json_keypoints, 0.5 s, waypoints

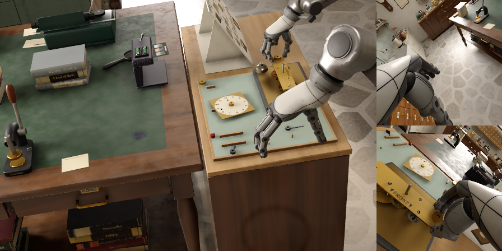R 470 -649 96, -1 -1 -100, 99 12 -1, 35, tips 14 25 134, 25 76 135, 7 76 135, -11 44 71. L 633 236 435, 0 0 -100, -100 0 0, 104, tips 9 10 133, 25 -112 135, 6 -113 135, -11 -113 131. Base. Camera 837 1111 1172, 0 -80 -60, -99 10 -13
{"right": {"points": [471.2, -647.6, 216.3, 442.3, -652.1, 96.7, 497.1, -645.4, 95.9], "thumb": [14.3, 24.9, 134.2], "index": [25.3, 76.5, 135.0], "middle": [7.1, 76.2, 135.1], "ring": [-10.7, 43.6, 70.6]}, "left": {"points": [633.6, 235.8, 554.6, 571.5, 236.0, 434.7, 695.2, 235.8, 434.4], "thumb": [8.8, 10.0, 133.1], "index": [24.9, -112.5, 134.8], "middle": [6.5, -112.6, 135.3], "ring": [-11.3, -113.3, 131.3]}, "base": [0.0, 0.0, 0.000]}

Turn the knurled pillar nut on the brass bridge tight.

{"right": {"points": [471.7, -649.8, 218.3, 456.5, -673.7, 98.4, 485.5, -626.1, 98.2], "thumb": [14.0, 25.1, 134.2], "index": [26.0, 77.2, 135.2], "middle": [7.1, 76.9, 135.3], "ring": [-10.7, 43.6, 71.4]}, "left": {"points": [633.4, 235.4, 555.1, 571.2, 235.4, 435.2, 694.9, 235.3, 434.9]}}
